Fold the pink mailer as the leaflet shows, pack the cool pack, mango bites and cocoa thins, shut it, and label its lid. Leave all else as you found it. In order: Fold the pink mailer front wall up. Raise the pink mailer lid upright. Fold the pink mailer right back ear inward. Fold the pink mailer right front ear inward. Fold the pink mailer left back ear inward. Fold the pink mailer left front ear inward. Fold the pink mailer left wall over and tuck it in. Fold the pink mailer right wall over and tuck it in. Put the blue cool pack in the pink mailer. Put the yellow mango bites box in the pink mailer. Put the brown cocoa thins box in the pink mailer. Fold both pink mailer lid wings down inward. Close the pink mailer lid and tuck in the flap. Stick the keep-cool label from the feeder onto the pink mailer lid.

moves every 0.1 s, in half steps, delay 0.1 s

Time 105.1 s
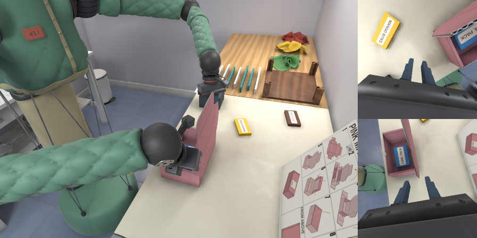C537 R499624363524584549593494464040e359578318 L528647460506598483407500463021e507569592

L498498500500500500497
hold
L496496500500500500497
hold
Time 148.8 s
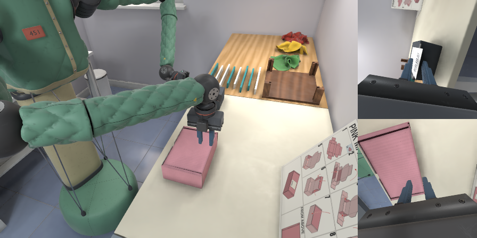C537 R515639400503600499593497464028e403565340 L517654519579520442481598508023e473553641

hold
hold
hold
hold
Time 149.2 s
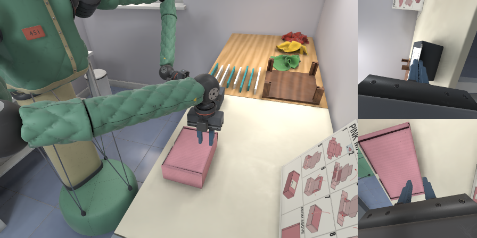C537 R515639400503600499593497464028e403565340 L517653519579519442482598507000e473553641

hold
L496504500
L496502500
L494494500502500502500
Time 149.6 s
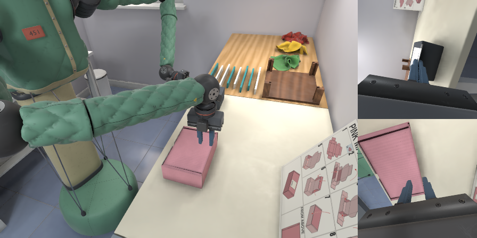C537 R515639400503600499593497464028e403565341 L517653520579518442482598507000e474553641

L492484500500500500500
L492466500500500498500
L490450502500500498500
L492440502500500498500
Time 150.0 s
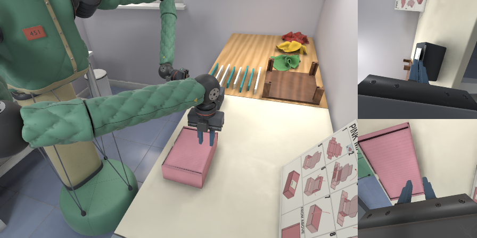C537 R515639400503600499593497464028e403565340 L516649520580518442483598507000e473552641

L492436502
L494442500
L496452500
L496472500
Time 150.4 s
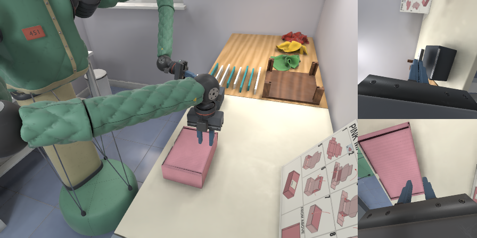C537 R515639400503600499593497464028e403565340 L515636520580517442483598507000e468542646

hold
hold
hold
L493496478
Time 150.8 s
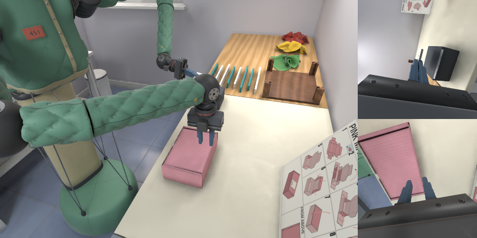C537 R515639400503600499593497464028e403565340 L515635520580517442483598507000e468541646

L487496452
L482498422
L477500401
L475500391e556588438
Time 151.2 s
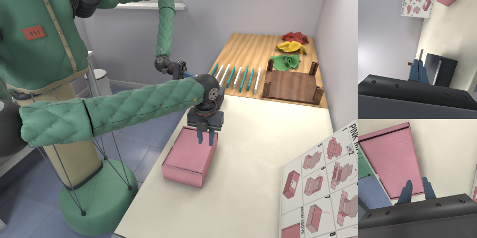C537 R515639399503600499593497464028e403565340 L512635506580517442484598506000e474552640

L473498389e558588428
L475496393e556580426
L473500391e556584416
L475500393
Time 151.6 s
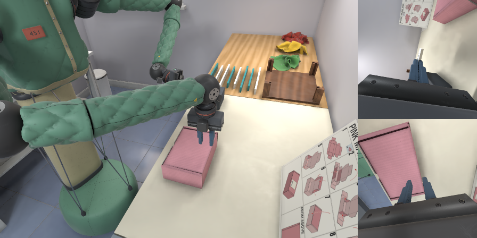C537 R515639400503600499593497464028e403565340 L508635486580517442483598507000e483565630

L475500391
L475500393
L473502391e541574397
L475502393e537568393
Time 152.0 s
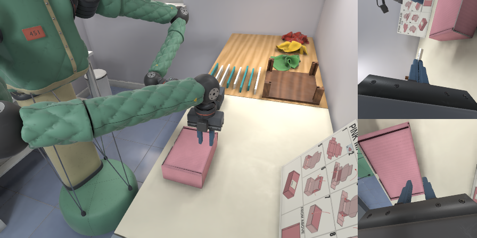C537 R515639399503600499593497464028e403565340 L503636461580517442483598507000e494586606

L475504393e531564391
L475506391e525566387
L473504391e521560385
L475506393e517556387
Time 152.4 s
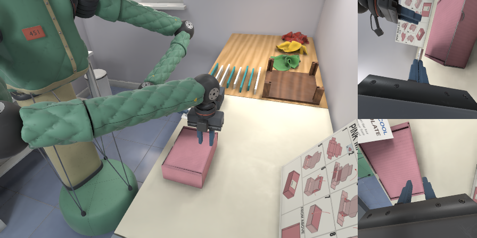C537 R515639399503600499593497464028e403565340 L499638439580517442483598506000e499599584

L475506393e511552386
L473508395e507546388
L473506395e503542388
L480504415e499532410
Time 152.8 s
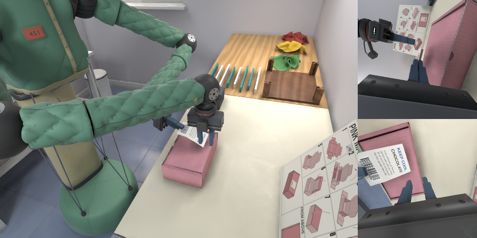C537 R515639399503600499593497464028e403565341 L494640417580517442484598506000e501609561

L484502438e498522432
L491498468
hold
hold
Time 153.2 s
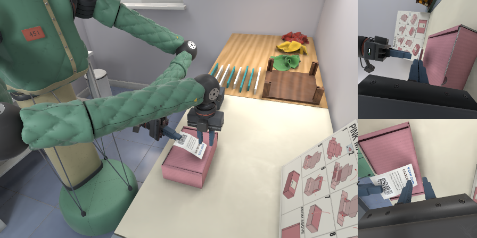C537 R515639399503600499593497464028e403565341 L492640408580517442484598507000e500611553

L496498500
hold
hold
hold
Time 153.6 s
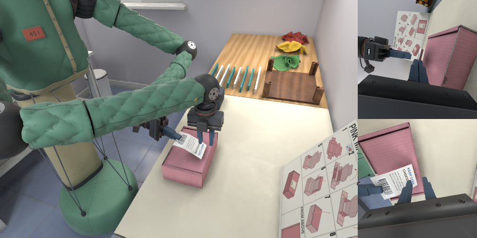C537 R515639400503600499593497464028e403565341 L492641408580517442483598507000e500612552

L498498500
L498498500
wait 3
R492504502500500500497 L496508500502500504500
R488512502500500500492 L494520500502500506500
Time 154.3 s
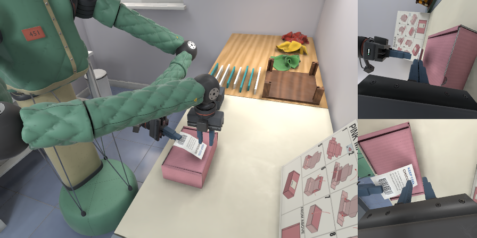C537 R515639400503600499593497464028e403565341 L492641408580517442483598507000e500612553

R484520504 L492526500
R482520505500500500495 L492526500502500502500
R480522507 L492524502
R482522505 L492522502
